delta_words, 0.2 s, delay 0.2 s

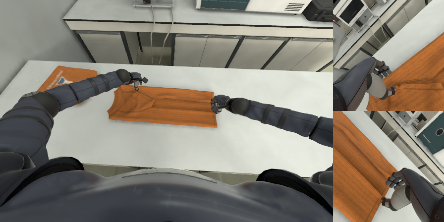R 286 655 366, 0 100 0, -13 0 99, 36, tips 15 21 124, 21 72 125, 4 72 125, -12 72 122, -28 75 109. L -178 644 523, -1 100 1, -15 0 -99, 36, tips 15 -21 124, 21 -72 125, 4 -72 125, -13 -73 122, -28 -75 110. Base. Head 3 62. Camera 725, 0 88 47, 100 0 0

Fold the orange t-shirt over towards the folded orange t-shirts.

R right 3 up 14 near 4 ccw 10 close 1t500500500i500500500m500500500r500500500l500500500 L right 32 up 16 away 1 cw 8 tipleft 2t500501500i500500500m500500500r500500500l500500500 B500500500 E501499
